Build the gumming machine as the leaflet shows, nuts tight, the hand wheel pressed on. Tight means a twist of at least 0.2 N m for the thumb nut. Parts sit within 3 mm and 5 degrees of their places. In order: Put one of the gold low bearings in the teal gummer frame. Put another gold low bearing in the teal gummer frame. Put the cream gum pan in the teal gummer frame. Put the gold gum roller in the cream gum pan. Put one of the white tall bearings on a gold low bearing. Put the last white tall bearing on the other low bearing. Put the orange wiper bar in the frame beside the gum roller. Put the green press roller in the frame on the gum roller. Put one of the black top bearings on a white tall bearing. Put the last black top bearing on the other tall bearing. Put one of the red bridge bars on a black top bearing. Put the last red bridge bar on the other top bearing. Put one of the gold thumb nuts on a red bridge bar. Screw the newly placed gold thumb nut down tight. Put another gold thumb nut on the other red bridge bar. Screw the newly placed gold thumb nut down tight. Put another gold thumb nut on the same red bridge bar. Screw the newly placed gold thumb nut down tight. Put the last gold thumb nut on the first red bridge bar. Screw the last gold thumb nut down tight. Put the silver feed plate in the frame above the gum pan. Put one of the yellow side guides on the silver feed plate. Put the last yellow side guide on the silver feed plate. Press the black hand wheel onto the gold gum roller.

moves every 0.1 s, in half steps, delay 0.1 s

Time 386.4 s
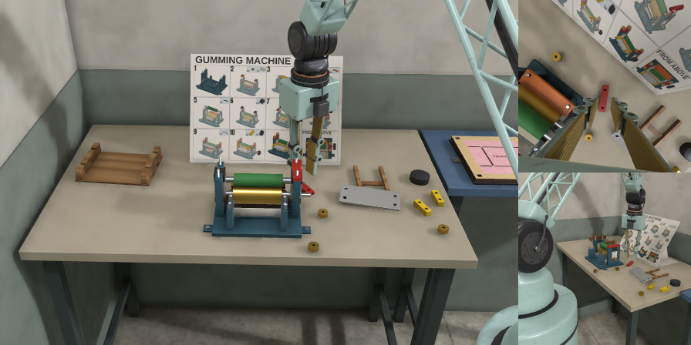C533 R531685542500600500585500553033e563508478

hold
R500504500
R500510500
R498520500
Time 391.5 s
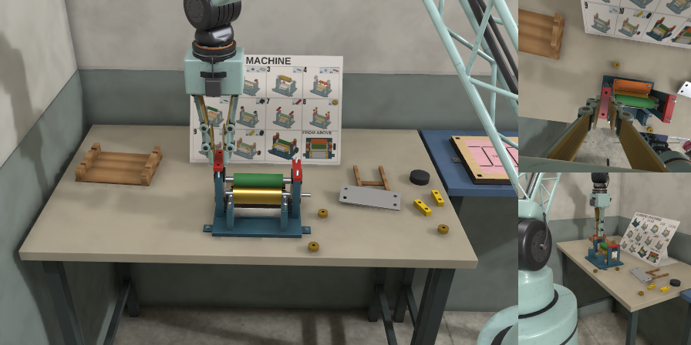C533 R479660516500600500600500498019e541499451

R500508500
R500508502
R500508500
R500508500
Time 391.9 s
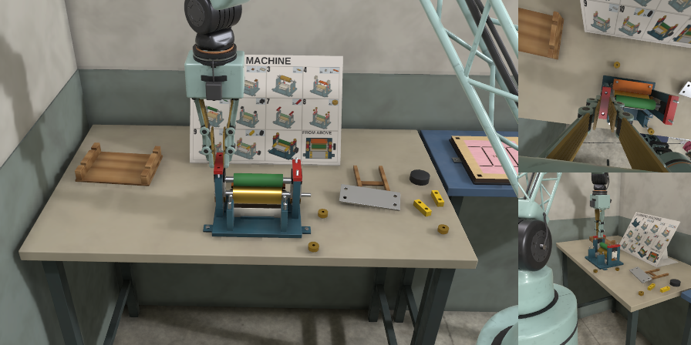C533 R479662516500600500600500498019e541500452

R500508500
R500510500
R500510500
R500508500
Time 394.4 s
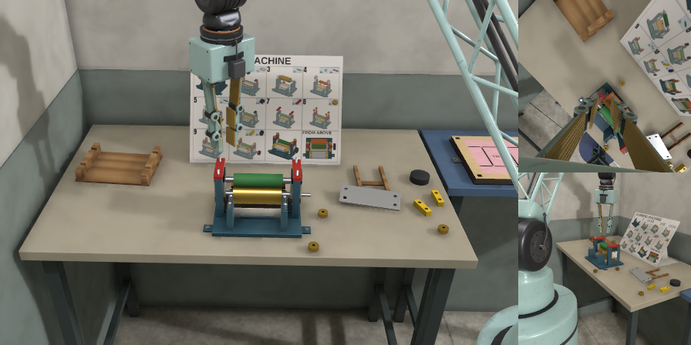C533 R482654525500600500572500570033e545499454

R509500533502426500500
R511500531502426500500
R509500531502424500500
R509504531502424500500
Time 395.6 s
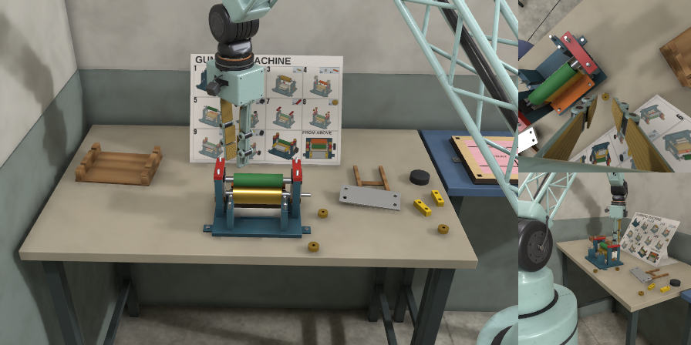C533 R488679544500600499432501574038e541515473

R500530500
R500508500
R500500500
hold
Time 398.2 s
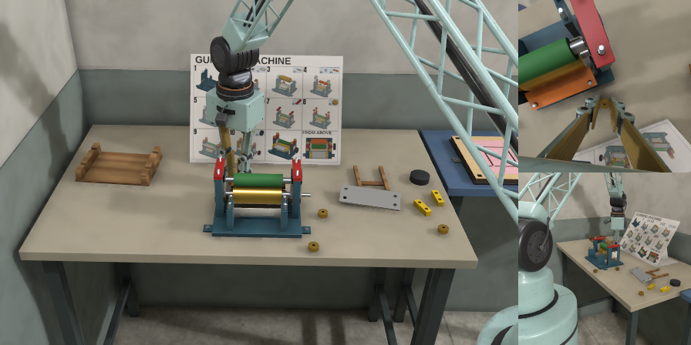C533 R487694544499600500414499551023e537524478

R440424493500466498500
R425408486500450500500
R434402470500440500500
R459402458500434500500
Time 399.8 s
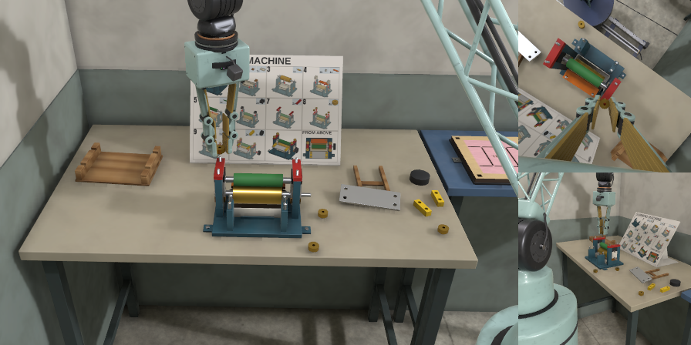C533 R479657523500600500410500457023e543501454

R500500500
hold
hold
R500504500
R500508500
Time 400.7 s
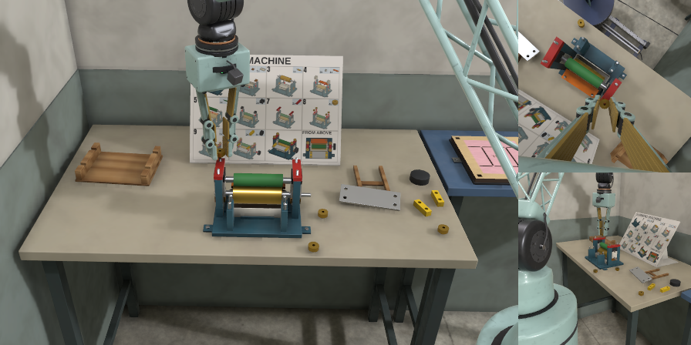C533 R479660523500600500410499457023e542501455

R500510500
R500510500
R500510500
R500500500
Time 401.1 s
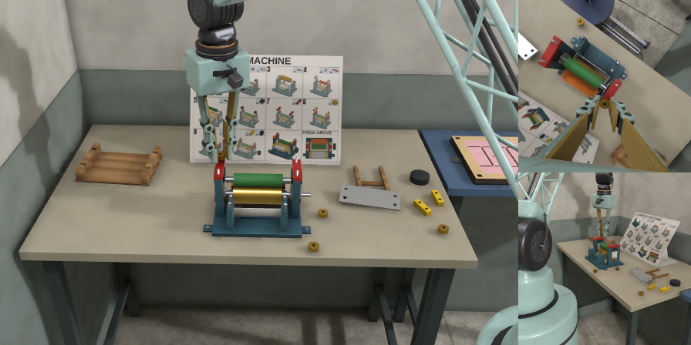C533 R479661523499600500410499457023e541502455

hold
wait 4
R498500500500534500500
R498502500500568500500
R498502500500580500500
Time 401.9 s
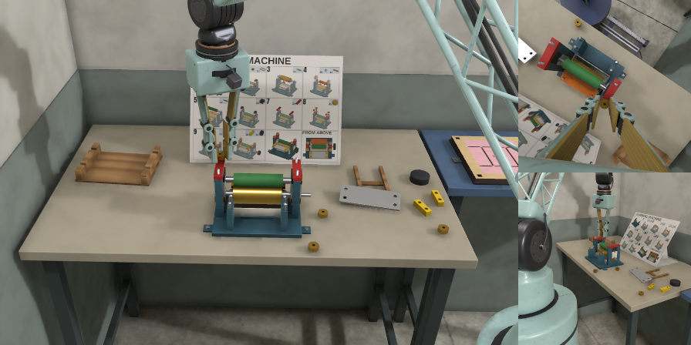C533 R479661523500600500406500467023e541502455

R498502502500580500500
R498502502500580500500
R500502502500580500500
R500502500500578500500
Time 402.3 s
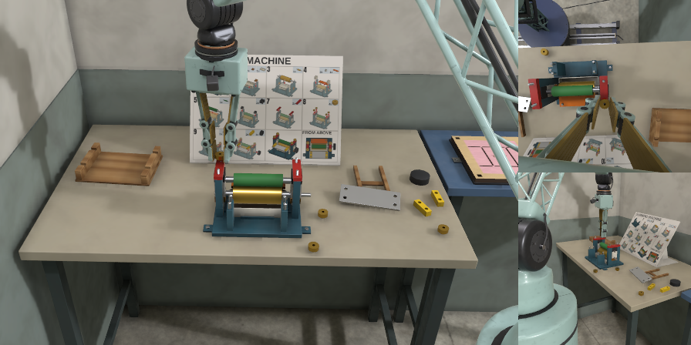C533 R479661523500600500404500527023e541502455

R500502500500578500500
R500502500500580500500
R500502500500580500500
R500502500500578500500
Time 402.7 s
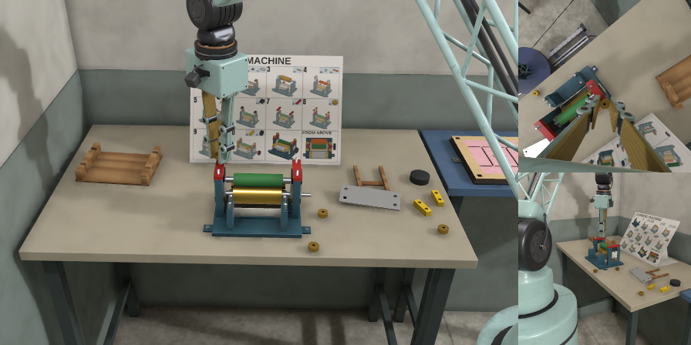C533 R479661523500600500437500578023e541502455

R500502500500578500500
R500502500500578500500
R500502500500580500500
R500502500500580500500
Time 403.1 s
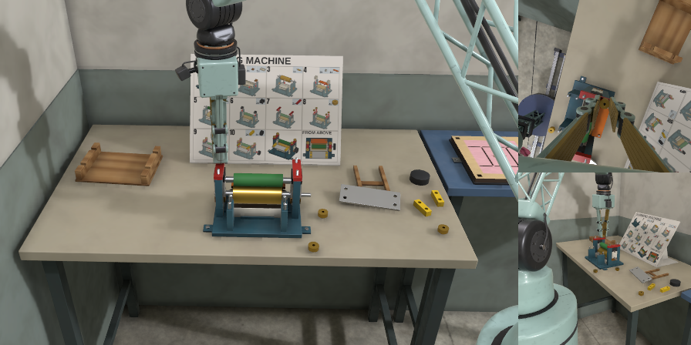C533 R479662523500600500493500600023e541502455

R500502500500578500500
R500502500500578500500
R500502500500580500500
R500502500500580500500
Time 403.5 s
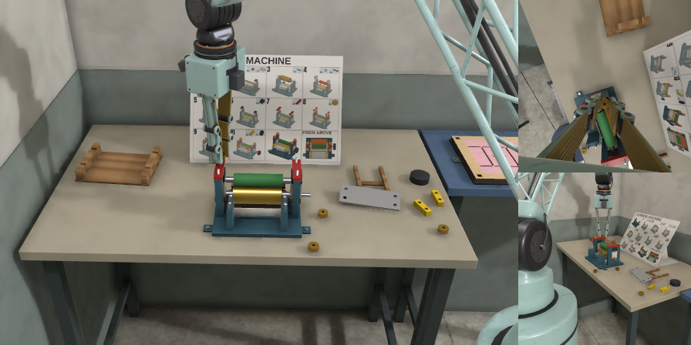C533 R479662523500600500552499585023e541502455

R500502498500578500500
R500502498500578500500
R500502498500578500500
R500502498500578500500
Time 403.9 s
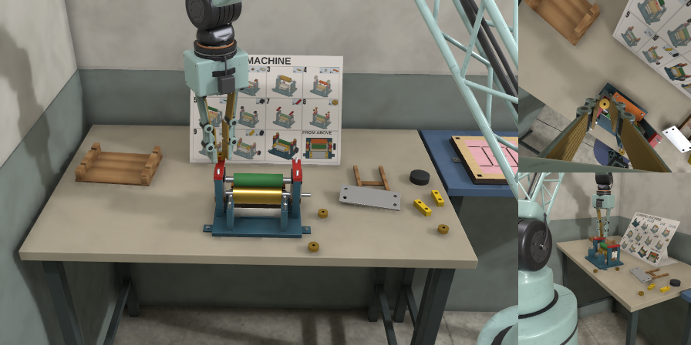C533 R479662523501600500592499539023e541502455

R500502498500580500500
R500502498500580500500
R500502498500578500500
R498502498500578500500
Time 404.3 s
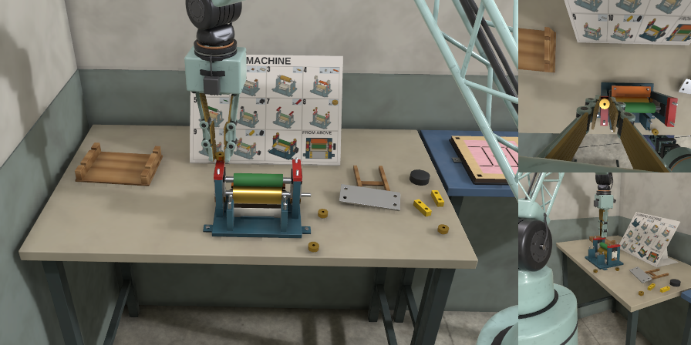C533 R479662523501600500598499479023e541502455

R498502498500580500500
R498502498500580500500
R498502498500578502500
R498502498500578502500
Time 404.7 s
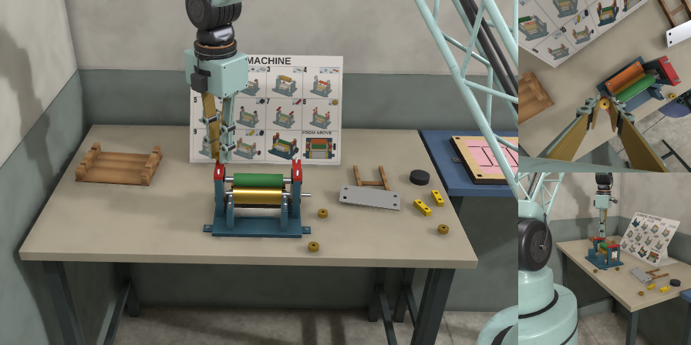C533 R479662523501600500568499426023e541502455

R498502498500578500500
R498500500500580500500
R498500500500580502500
R498500500500578502500
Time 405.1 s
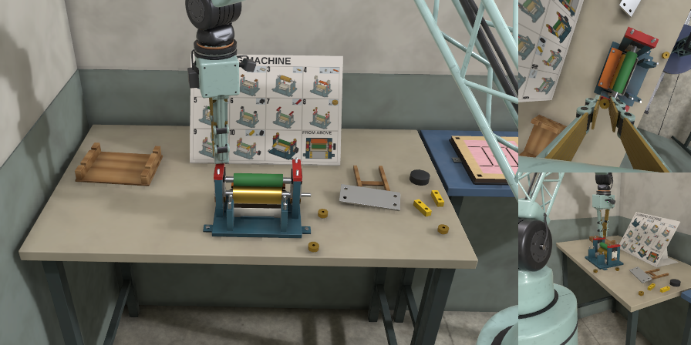C533 R479662523501600500513500401023e541502455

R498500500500578500500
R498500500500578500500
R498498500500558502510
R498498500500498502509
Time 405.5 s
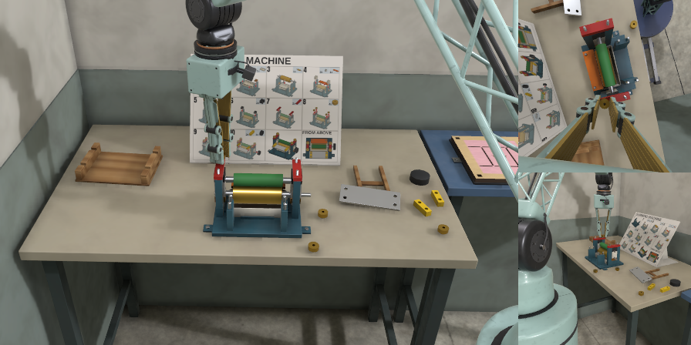C533 R479662523501600500454500411023e541502456

R498498500500442500500
R498498500500420500500
R500500500500418500500
R500502500500420500500
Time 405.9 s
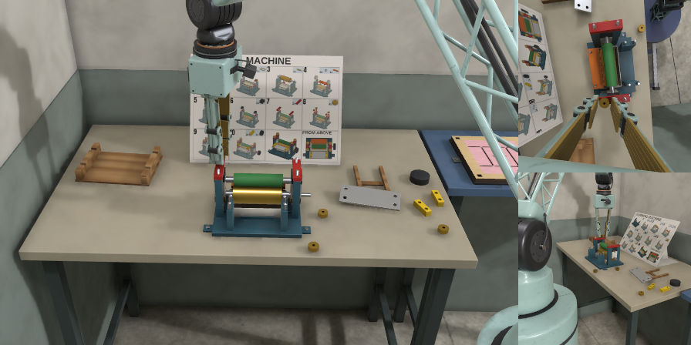C533 R479661523500600500480500402032e541502455

R500500500500420500500
R500500500500418500500
R500500500500420500500
R500500500500420500500
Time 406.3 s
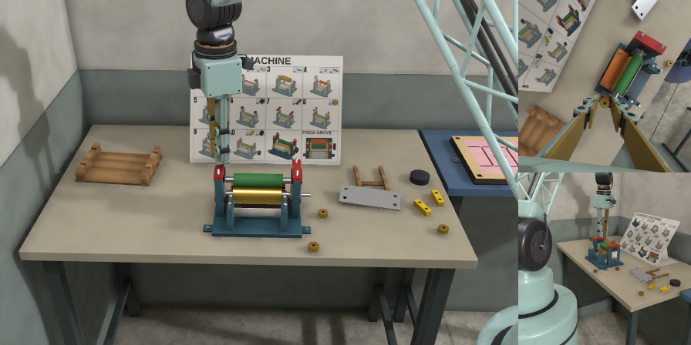C533 R479661523500600500541500409032e541502455

R500500500500420500500
R500500500500420500500
R500500500500420500500
R502500500500420500500
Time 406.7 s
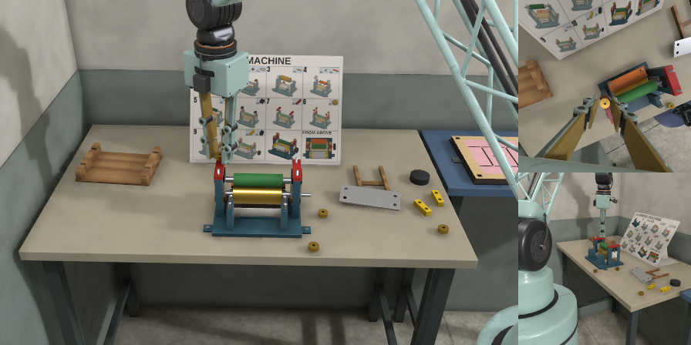C533 R479661523500600500587500450032e541502455

R502500500500420500500
R500500500500420500500
R498500500500420500500
R500500500500420500500
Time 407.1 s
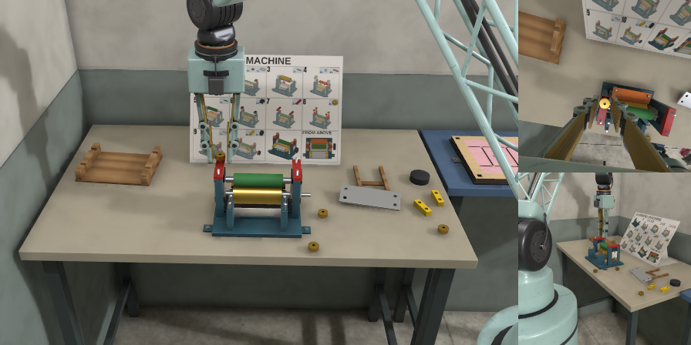C533 R479662523500600500599500510032e541502455

R500500500500422498500
R500500500500424500500
R500500500500424500500
R502500500500422500500
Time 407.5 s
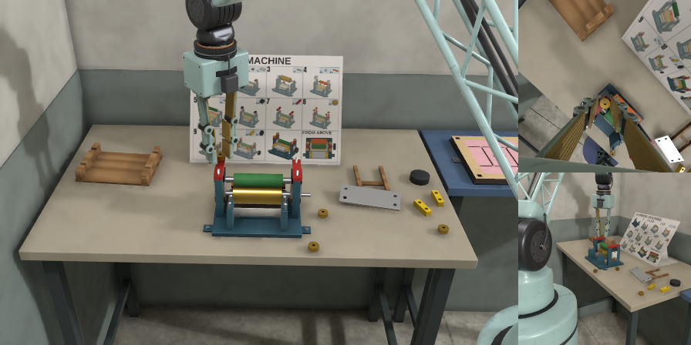C533 R479662523500600500575500566032e541502455

R500500500500422500500
R500500500500424500500
R500500500500422500500
R500500500500422500500
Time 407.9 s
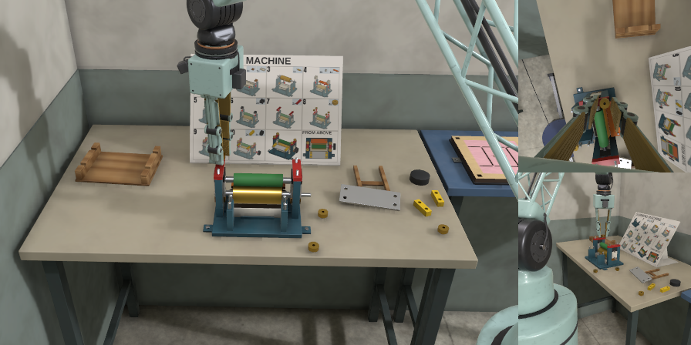C533 R479661523500600500525500597032e541502455

R500500500500424500500
R500500500500424500500
R500500500500422500500
R500500500500422500500
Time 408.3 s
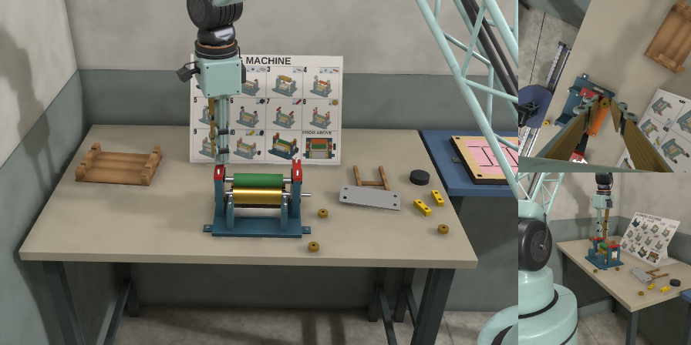C533 R479661523500600500465500594032e541502455

R500500500500424500500
R500500500500424500500
R500500500500422500500
R500500500500422500500
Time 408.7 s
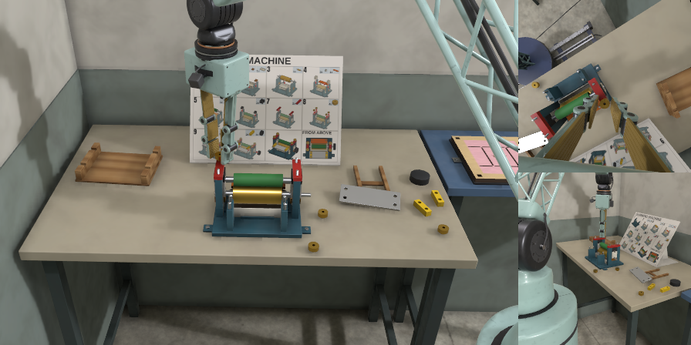C533 R479661523500600500418500558032e541502455

R500500500500424500500
R500500500500424500500
R500500500500422500500
R500500500500422500500
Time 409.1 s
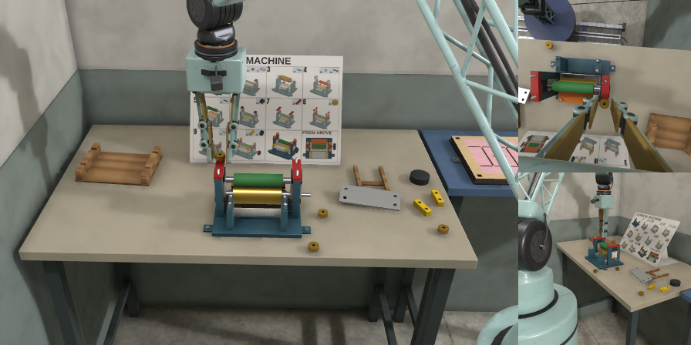C533 R479661523500600500400500501032e541502455

R500500500500424500500
R500500500500444500500
R500500500500476500500
hold
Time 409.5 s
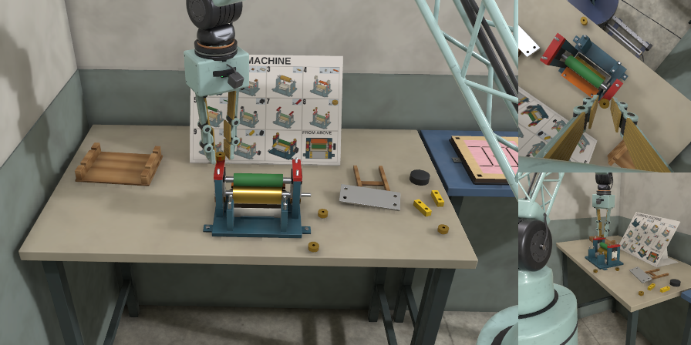C533 R479661523500600500414500450032e541502455

hold
R500500500500534500480
R500500500500568500500
R500500500500578500500
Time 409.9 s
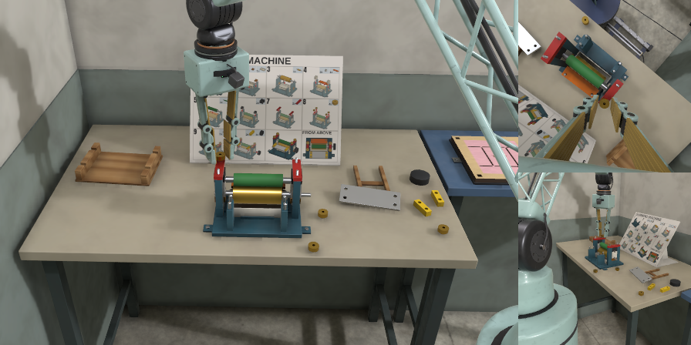C533 R479661523500600500410500457032e541502455

R498500500500578500500
R500500500500578500500
R500500500500578500500
R500500500500576500500
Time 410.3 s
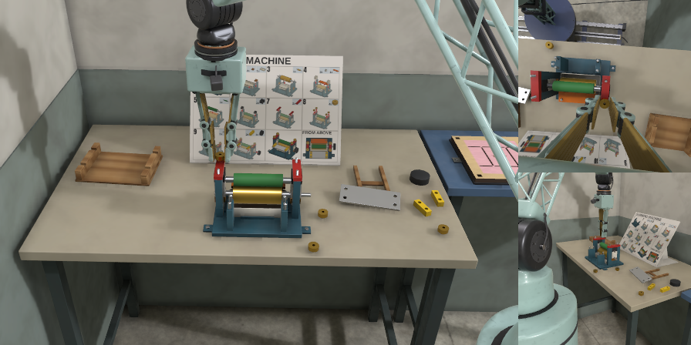C533 R479661523500600500401500516024e541502455

R498500500500576500500
R500500500500578500500
R500500500500578500500
R500500500500578500500
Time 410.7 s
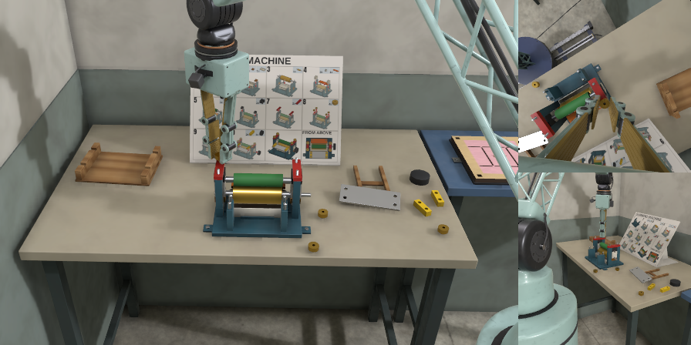C533 R479661523500600500428500569024e541502455

R500500500500576500500
R500500500500576500500
R500500500500578500500
R500500500500578500500
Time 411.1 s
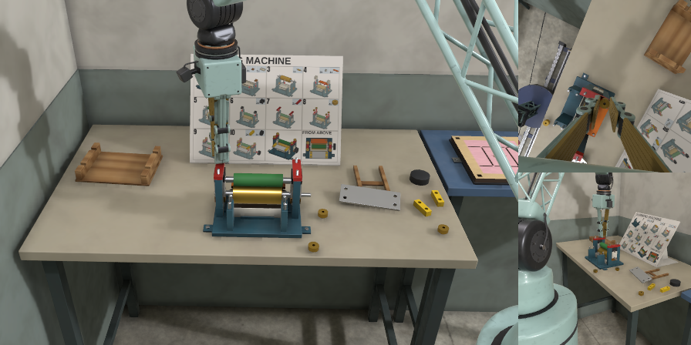C533 R479662523500600500479500598024e541502455

R500500500500576500500
R500500500500576500500
R500500500500578500500
R500500500500578500500
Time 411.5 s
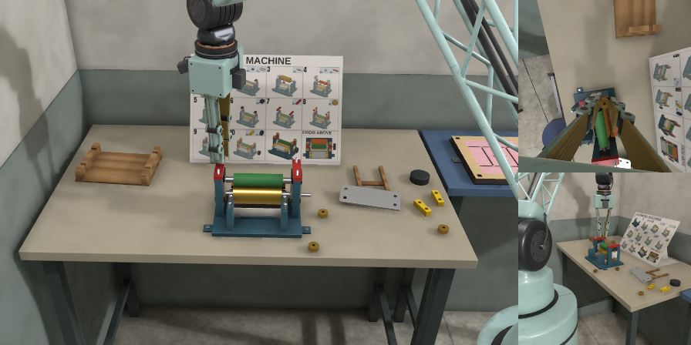C533 R479662523500600500538500592024e541502455

R500500500500578500500
R500500500500578500500
R500500500500580500500
R500500500500580500500
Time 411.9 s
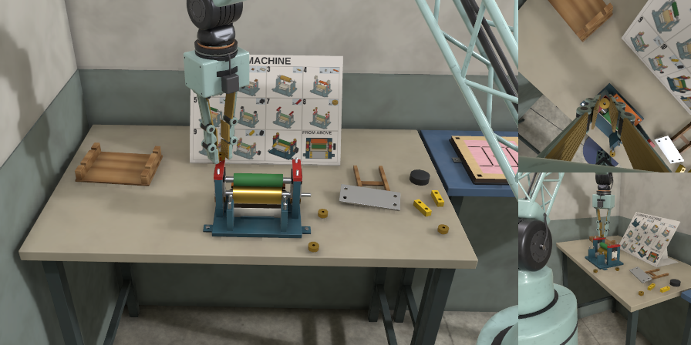C533 R479662523500600500584500554024e541502455

R500500500500580500500
R500500500500580500500
R498500498500580500500
R498500500500580500500
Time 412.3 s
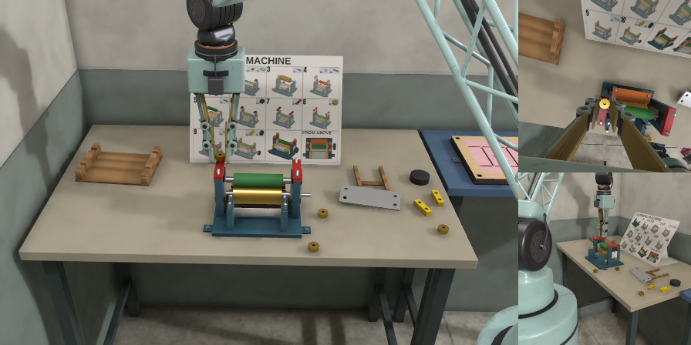C533 R479662523500600500600500494024e541502455

R500500500500580500500
R500500500498580500500
R498500500500580500500
R498500500500580500500
